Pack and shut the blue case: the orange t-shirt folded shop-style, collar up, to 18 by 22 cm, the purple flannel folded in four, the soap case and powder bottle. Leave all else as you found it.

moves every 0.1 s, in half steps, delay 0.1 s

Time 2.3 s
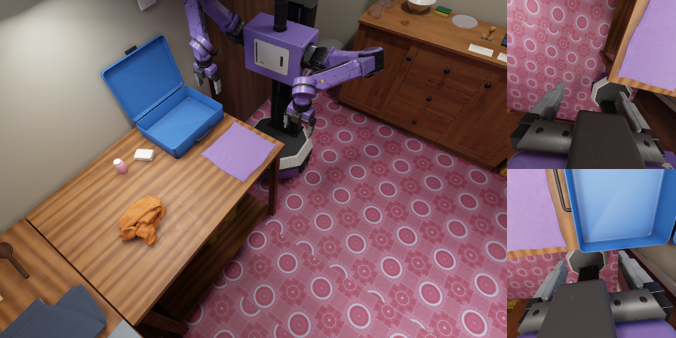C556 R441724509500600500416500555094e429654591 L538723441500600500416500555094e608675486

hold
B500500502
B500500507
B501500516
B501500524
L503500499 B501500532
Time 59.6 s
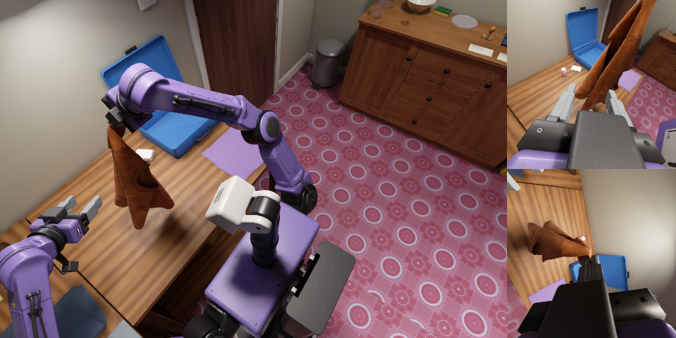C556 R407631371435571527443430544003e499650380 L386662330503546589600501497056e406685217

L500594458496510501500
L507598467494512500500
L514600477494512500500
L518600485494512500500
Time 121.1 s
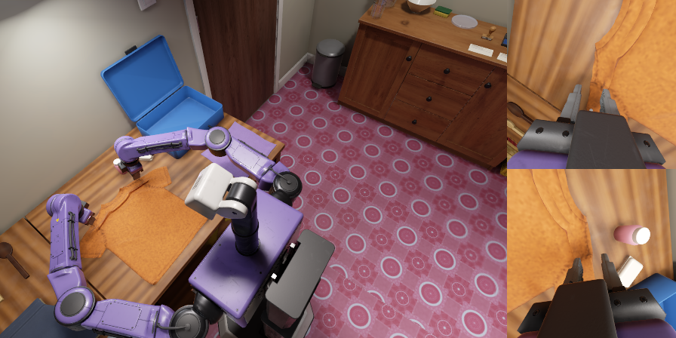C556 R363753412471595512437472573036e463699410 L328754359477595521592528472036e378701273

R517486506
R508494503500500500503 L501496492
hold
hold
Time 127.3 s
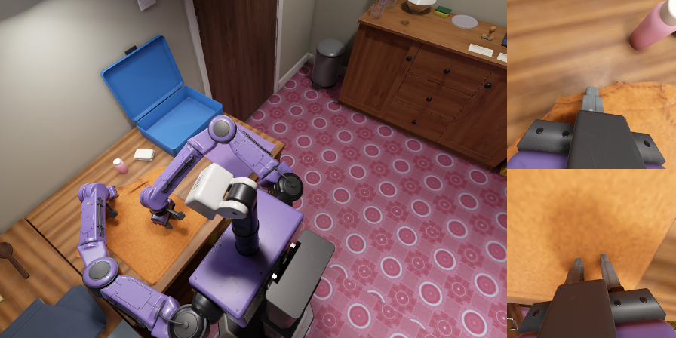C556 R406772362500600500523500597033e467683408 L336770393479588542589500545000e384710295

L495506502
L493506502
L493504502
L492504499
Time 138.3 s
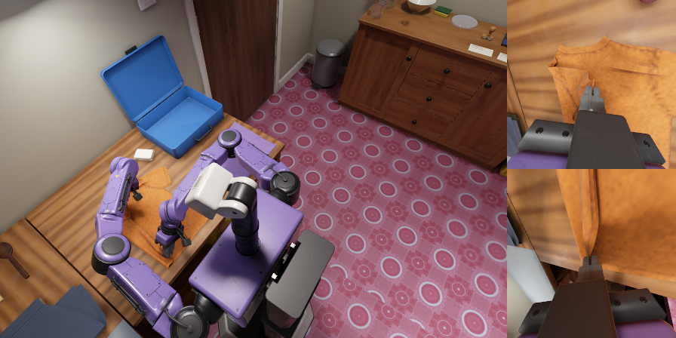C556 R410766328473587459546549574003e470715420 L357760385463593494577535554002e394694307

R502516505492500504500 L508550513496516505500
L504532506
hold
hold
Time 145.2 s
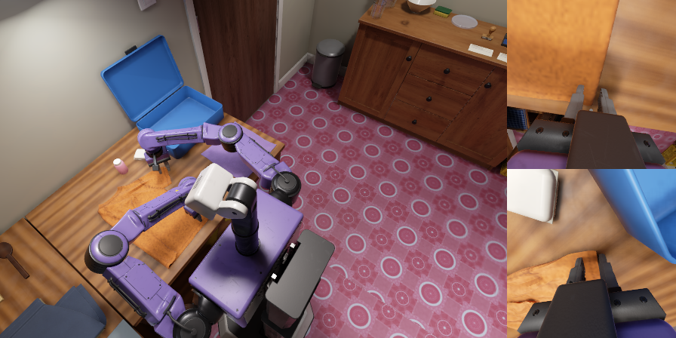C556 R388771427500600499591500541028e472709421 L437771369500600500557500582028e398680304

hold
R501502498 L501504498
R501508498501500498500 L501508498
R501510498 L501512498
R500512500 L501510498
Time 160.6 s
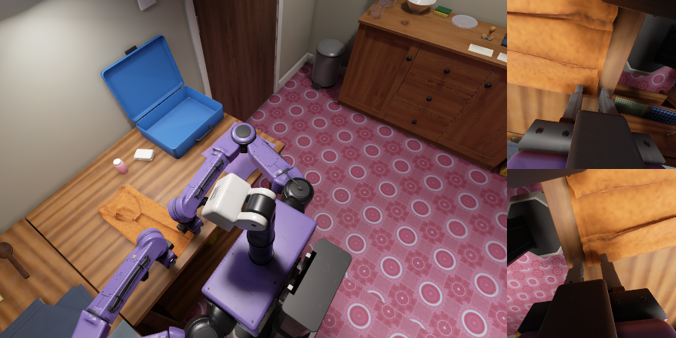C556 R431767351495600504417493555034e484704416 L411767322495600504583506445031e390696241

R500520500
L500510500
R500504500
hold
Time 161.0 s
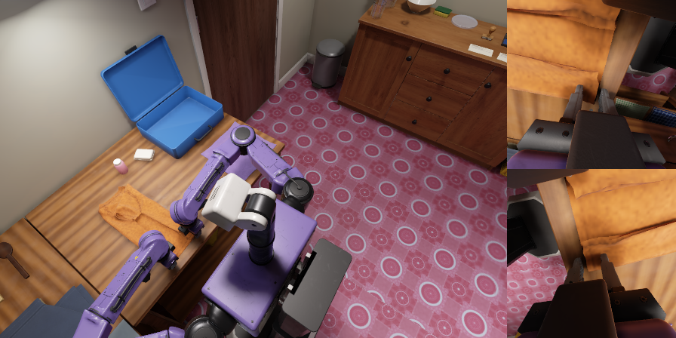C556 R431770351495600504417493555034e483707417 L411770322495600504583507445031e389698241

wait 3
R500506500499498502500 L500506500
R502512501 L500510500501498503500
R501514503
R501512503 L502504501
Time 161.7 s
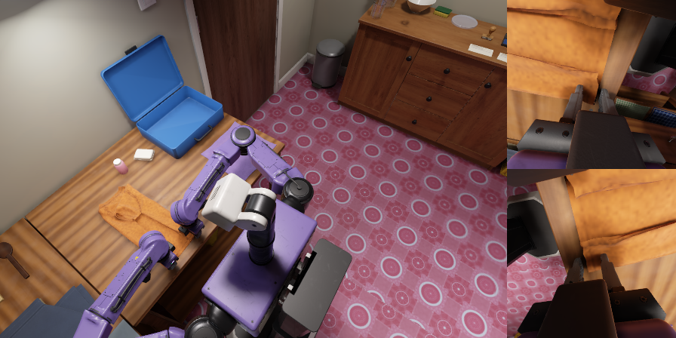C556 R431771351494600504417493555034e484708417 L411771322494600504583507445031e389699241

R500510500 L500502500500500500500
R500510500499500497492 L500502500498500499494
R497508503499500497500 L495504502
R494508504499500497492 L492506504498500499493
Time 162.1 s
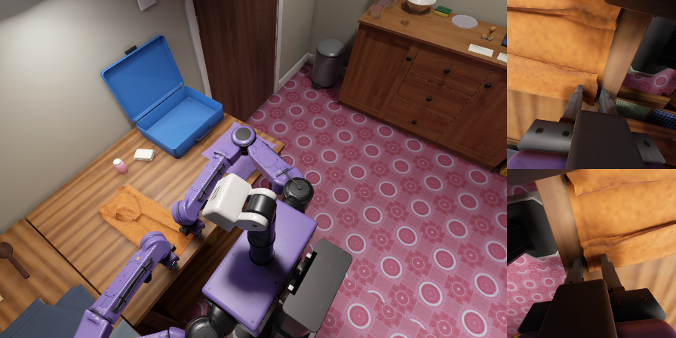C556 R431772351493600504416492554028e484708417 L411771322493600504584508446026e389699242

R494506506 L492504506
R494506504499500497490 L492504506501500498490
R492506506501500498490 L492506506501500498490
R492508506501500498495 L492506506501500498497
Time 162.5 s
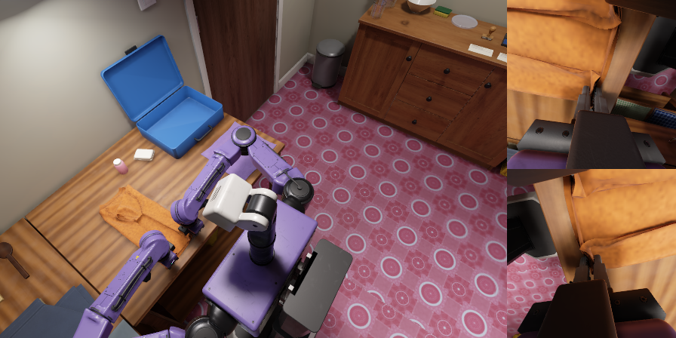C556 R430771352493600504416492554012e484708417 L410771322494600504584508446009e389698242

R491506507 L490506505500500500500
R491506507 L490504505
R492506506
R492506506 L492506504
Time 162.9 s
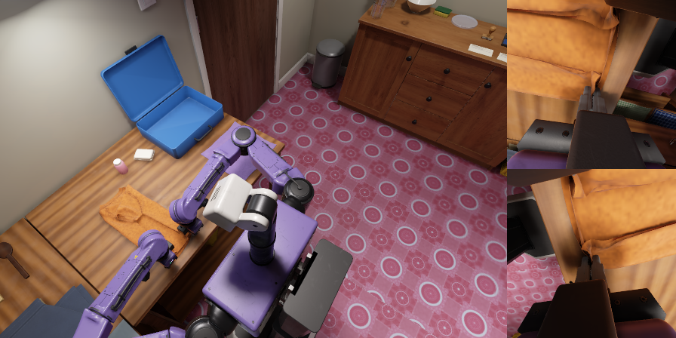C556 R430771353494600504416493554007e484708417 L410771323494600504584507446005e389699242

hold
L495506502
hold
hold
hold
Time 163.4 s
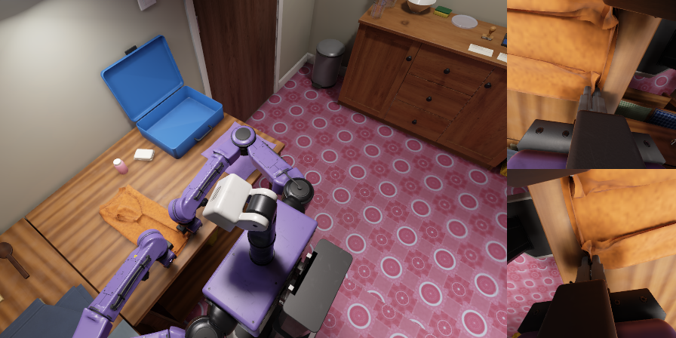C556 R429771353494600504416493554007e483708417 L409771324494600504584508446005e389699243

R500496500499502497500 L499494497499500497500
R505484498497502497500 L503482497497500497500
R511464493494502494500 L509462493496500494500
R517446489494502492500 L515446488494500492500
R522434486493500489500e506460500 L522434486493500489500
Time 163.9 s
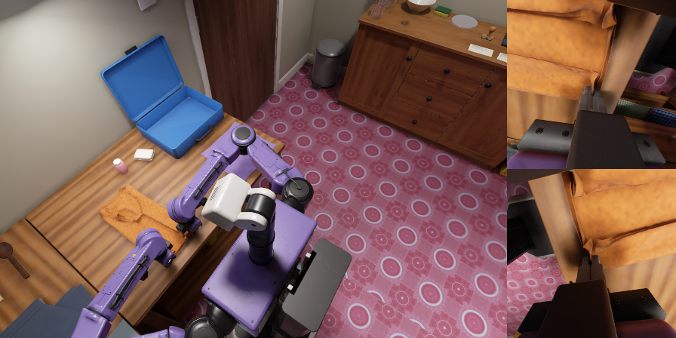C556 R429770353495600503416495555005e484707417 L409769323495600503584505446004e389697242

R527430484493500489500e505462498 L525432483491500488500
R530430481492500487500e505464498 L527432482491500488500
R533432480492500487500e506462496 L530434481491500488500
R535434478492500487500e506464496 L535434478492500487500
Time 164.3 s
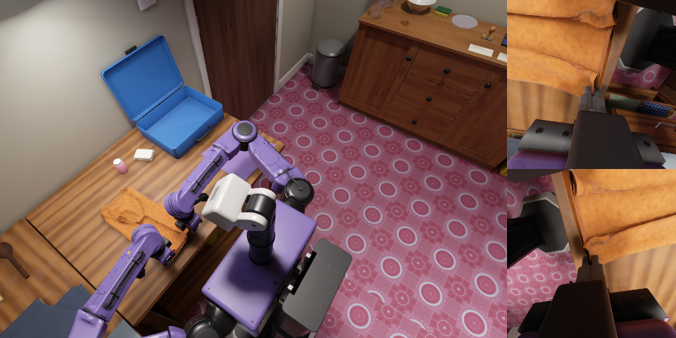C556 R433759350501600499416501555005e485700417 L413759321501600499584499445004e391692241

R536436477492500487500 L538434477492500487500
R536436477492500487500 L538436475490500486500
R538436475492500487500 L538436475490500486500e512474491
R538436475492500487500 L538438475490500486500
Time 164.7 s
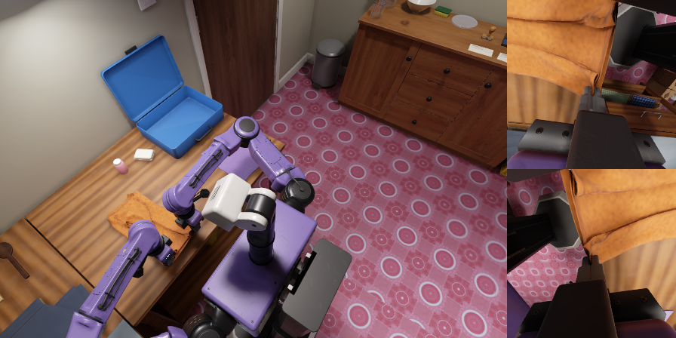C556 R438749347508600494417509555005e486694416 L418748317508600495584491446004e393687239

R538438475492500487500 L538438477490500486500
R533446478492500487500 L533446480491502488500
R527458482493500489500 L527458484493502489500
R519474490 L519474490
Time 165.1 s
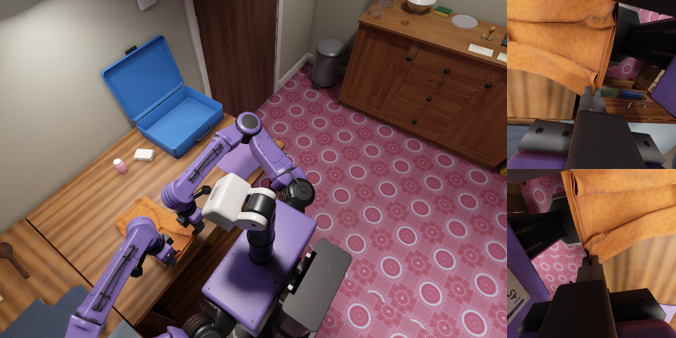C556 R444739343514599490418517554005e487688415 L424739313515598491583483446004e395683237

hold
hold
L501498498498500499500
hold
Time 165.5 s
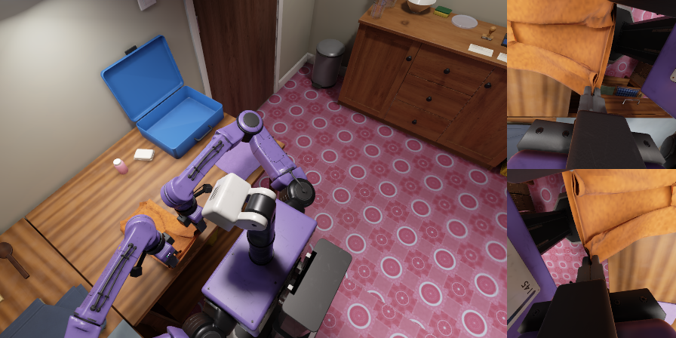C556 R446736342517598488418521554005e488686414 L426736312518598489582479446004e396682237

R500500500
hold
R503494497499500497500e498504499 L505494498
R511486493e501498498 L513486494
R514472490e502488494 L516472491499498497500
R512456489499498497500e505476491 L513460492
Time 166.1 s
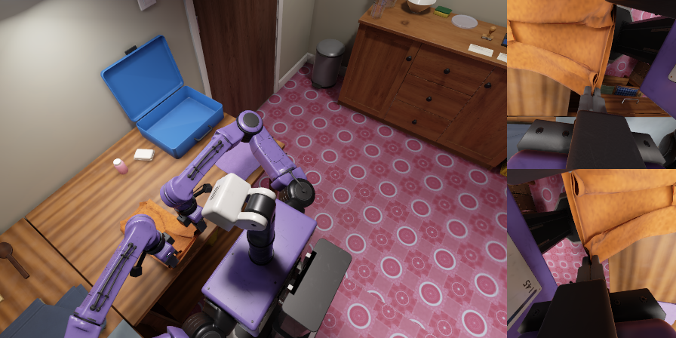C556 R447735341518598488419522554005e488686414 L427735312518598488582479446004e396681237

R494454498500498500500e501476490 L496456501
R469462515501500503500e498482489 L469464515501500503500
R448476528505500504500e493492491 L446476528502500505500
R434486536504500506500 L434486536504500508500
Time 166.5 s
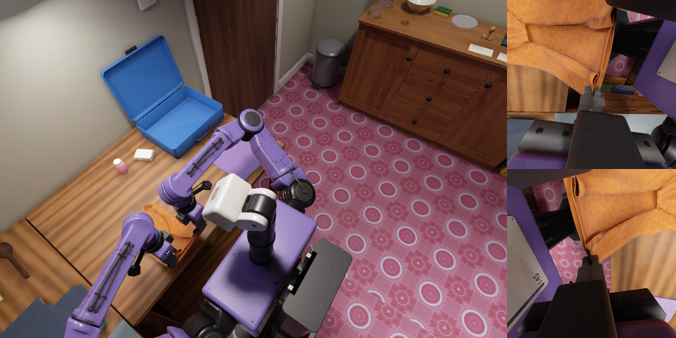C556 R447729341518598488418522553005e488683413 L427729311518598488582478447004e398679236

R430494541506500506500 L431494539504500508500
R430500541506500508500 L431500539506500508500
R432506542506500508500 L430506541506500508500e486510527
R432512544506500508500 L432512542506500508500e486514529
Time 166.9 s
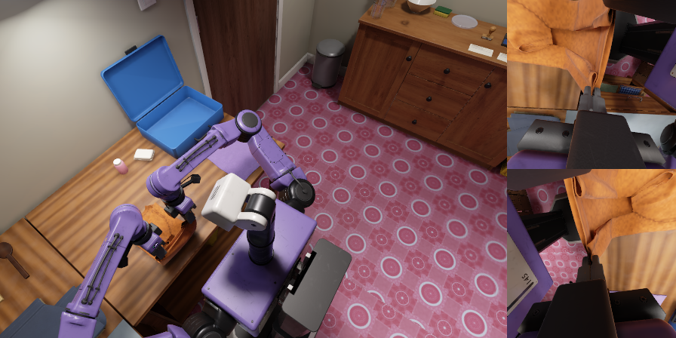C556 R436727347515598490418518554005e487683411 L416727317515598490583482447004e397678240

R434516545504500508500 L432516544506500508500e485516531
R434520545504500508500 L432520544506500508500e485516531
R434522543504500508500 L434522543e485518531
R437526541504500506500 L435526541504500506500
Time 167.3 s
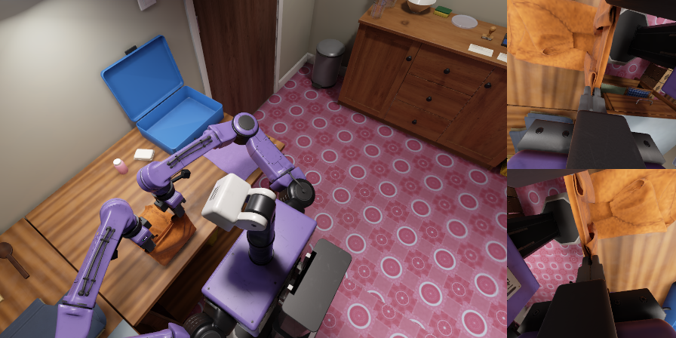C556 R426729354511599493417514554005e484685411 L406729324511599493583487446004e395680245

R437530541504500506500e477534494 L437530540502500505500
R437534540 L437534540502500505500
R440538538502500505500 L440538538502500505500
R443540537 L442540539
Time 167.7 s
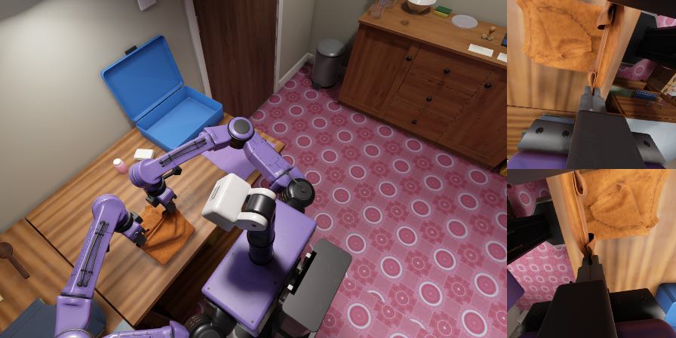C556 R416733360509599495417510554005e480690409 L396733330509599494583489446004e393683250

R445542536 L443544537503500503500
R445546536503500503500e477538488 L445546536503500503500e486532533
R446548534501500503500e477542488 L446548534e486536533
R448550533 L448550533
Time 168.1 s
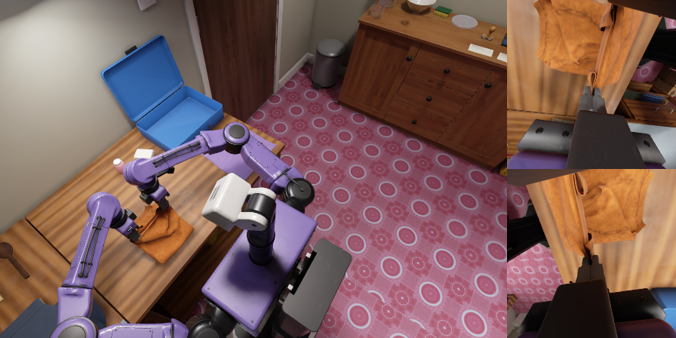C556 R407740366508600495417509555005e477695408 L387740336507600495584491446004e391686256

R451552532 L449552531
R451554530500500500500 L451556530500500500500
R453556530 L453558530
R454560528498500499500 L456560529499500497500
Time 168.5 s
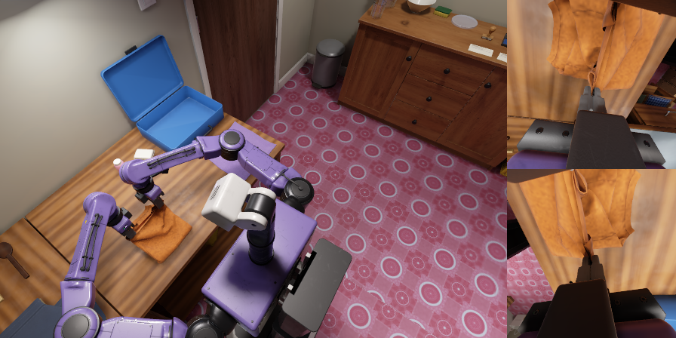C556 R399748371508600495417509554005e473701405 L379748341507600495584492446004e389692261

R457562527499500497500e476544471 L458562528499500497500
R459562526497500497500 L461562527497500497500
R465558522497500497500 L465558522497500497500
R473548518 L473550518e499536534
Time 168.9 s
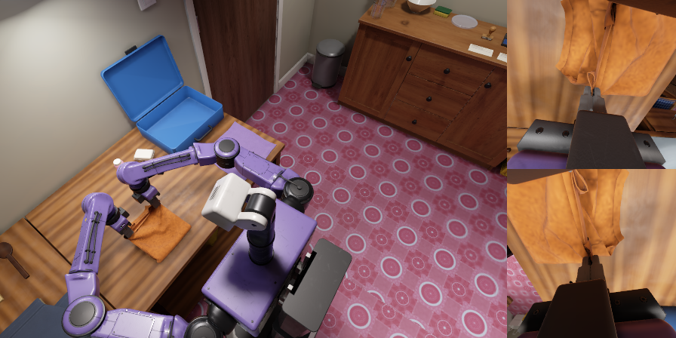C556 R392757376509599494417511554005e468707400 L372757346509599494583489446004e389697268

R481534510498500499500 L481534512499500497500
L491520507
L495508502
L499502502502500501500
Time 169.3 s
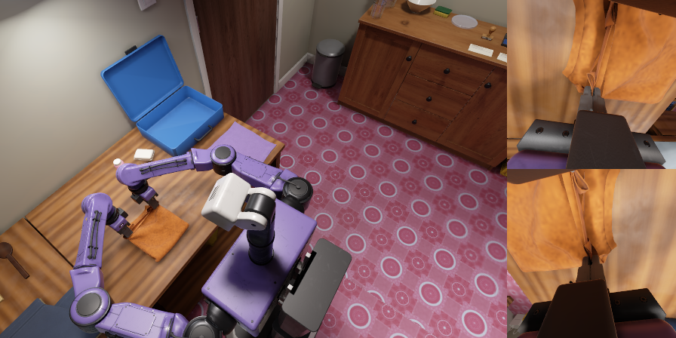C556 R389764378510599493417513554005e466711396 L368764348511599493583487446004e389701273

L500500500
R500500500 L500500500
hold
R497500501 L497500501
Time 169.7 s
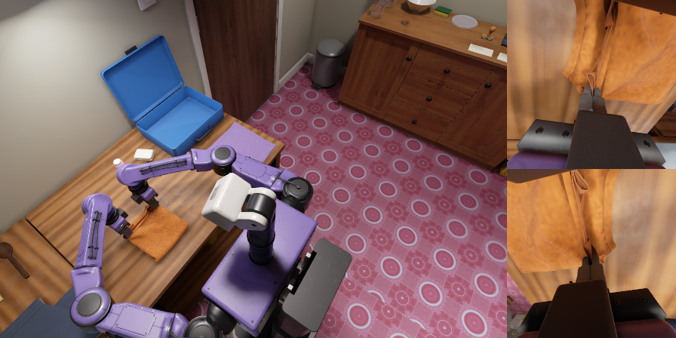C556 R388764378510599493417512554005e465711396 L368764348510599493583488446004e389702273

R494502504502500501500 L494500504501500503500
R491502507503500503500 L488502509502500505500
R486504510504500506500 L483504513504500508500
R483504511504502508500 L480506514504500508500
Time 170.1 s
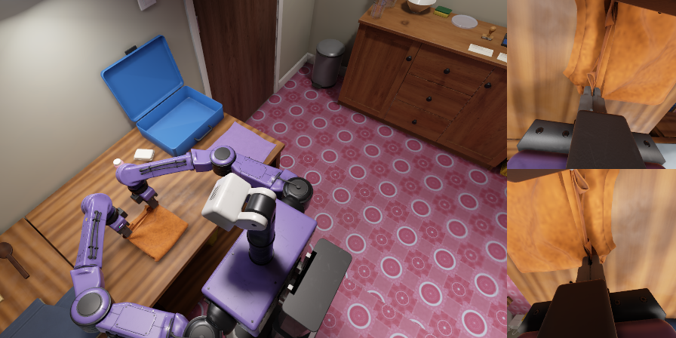C556 R388764379510599494417512554005e465711396 L367764349509599494583489446004e389702273

R486504510504502506500 L483504513504500506500
R489502507 L488504511
R494502504503500503500
R497500501 L497500501501500503500
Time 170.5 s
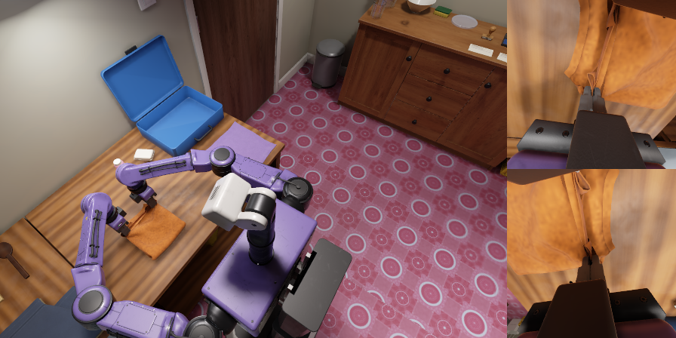C556 R386765380507600496417508555005e465711395 L365765351506600496584492446004e389702275

hold
hold
L500500500
hold
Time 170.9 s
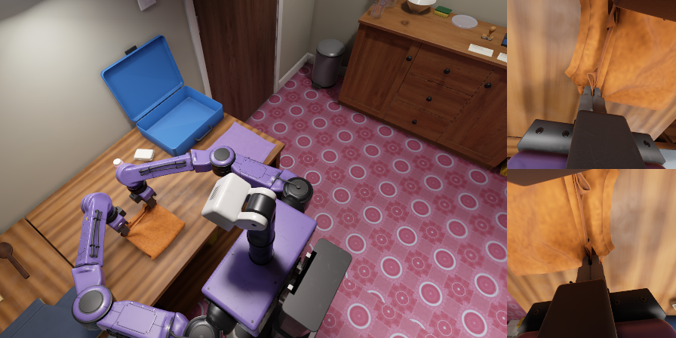C556 R385765380506600496417507555005e465711395 L364765351505600496584494446004e389702274

R500500500500500500506 L499500502500500500507
R499500502 L497500501
R497500503500500500519 L497500503500500500515
R494498504 L494498504
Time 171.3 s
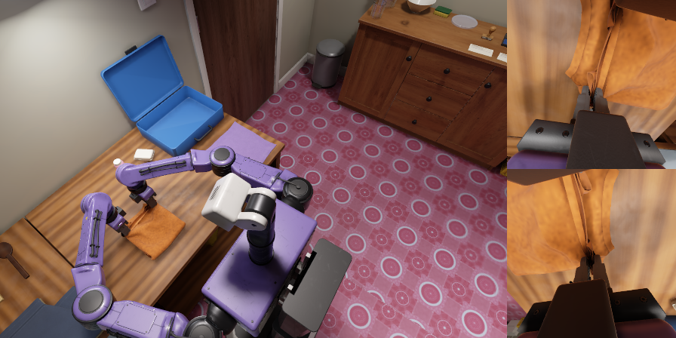C556 R385765381506600497417507555024e465711395 L364765352505600496584494446024e389702275

R492494506500500500511 L492494506500500500511
R492490506 L492490506
R492482504500500500510 L492484506500500500510
R495474502 L497474503
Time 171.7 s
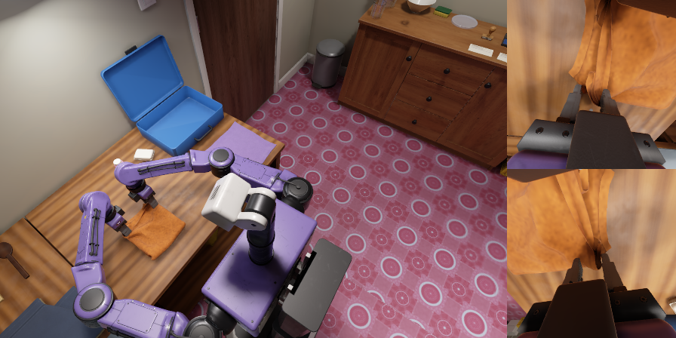C556 R384764381506600496417507555047e464710394 L363764352505600496584493446047e389702276

R500464500500500500504 L500464500500500500505
R507456498e502484505 L505456493
R511456498e507486511 L508454490
R511466498 L506466489
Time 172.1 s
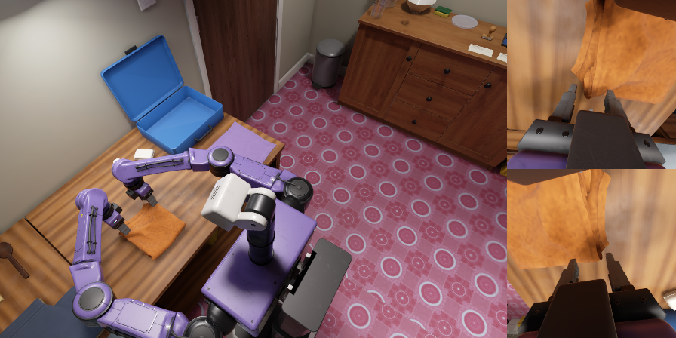C556 R384759381506600496417507555051e464708393 L363759352505600496584494446052e390700276

L504480495
hold
hold
hold
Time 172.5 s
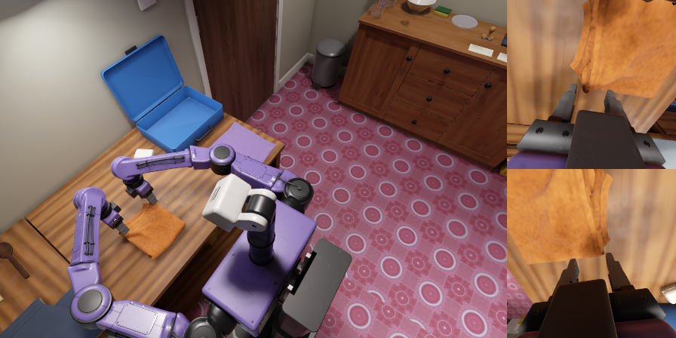C556 R385755381506600496417507555051e465707394 L363755351505600496584494446052e390698275

R497506501497504501500 L499506502500496500500
R495514502497508501500 L499514504501490498500
R490526505495516502500 L496526505499482497500
R487536506494520504500 L495536507499476497500
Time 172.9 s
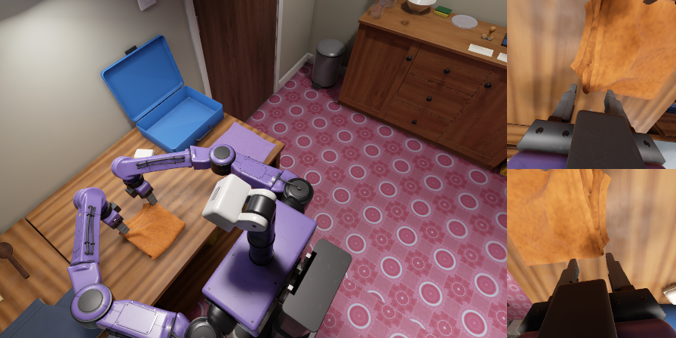C556 R385756381505600495418507557051e465707395 L363756352506600497585493448052e390698275

R488542504494524504500 L495542507499474497500
R490544503494522504500 L498544506499474497500
R495544502497516503500 L499546502499480497500
R497546501 L500546500e496524505
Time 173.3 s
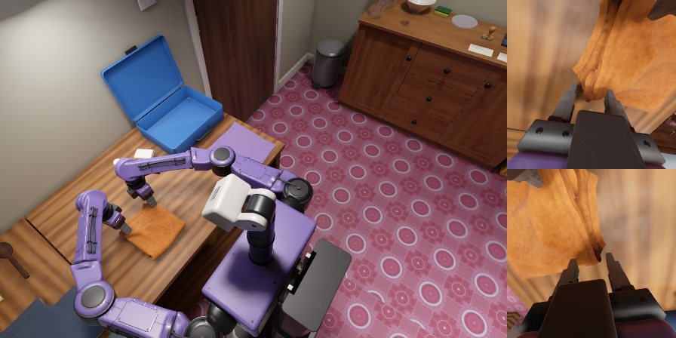C556 R383763382503600492425508566051e465710395 L363763353508600497591491460052e390701277

R498540499499504502500 L500540500e496526499
R500532500e501520503 L500532500
R500520500 L500520500
hold
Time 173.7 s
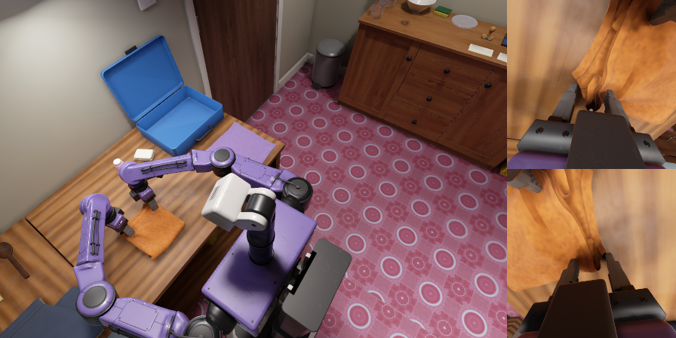C556 R383769382502600491427507568051e465713395 L362769353509600497593491464052e389704277

hold
hold
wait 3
R500504500 L500504500
R501512498 L500510500501500503500
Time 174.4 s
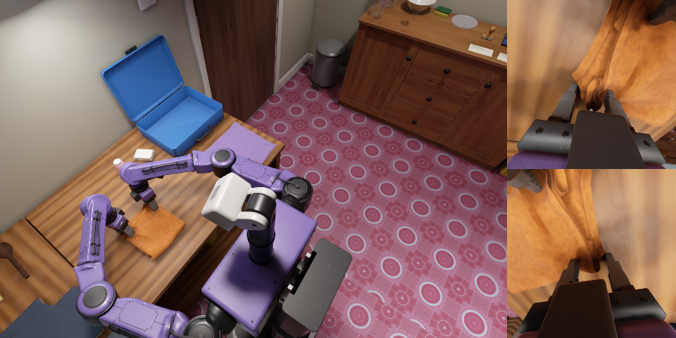C556 R383770382502600491427507568051e465714396 L363770353509600497593491464052e389705277

R501518498 L500514500
R501518498 L500512500
hold
R500512500 L498508499
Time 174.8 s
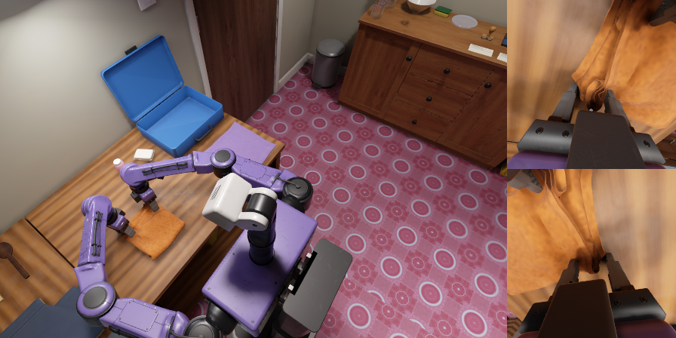C556 R383771382502600491427507568051e465714395 L363771353508600497593492463052e389705277

R499510502
hold
R500508500502500501492 L500508500500500500493
R503508497 L503508497
R506510496502502501490 L505508498499500502490
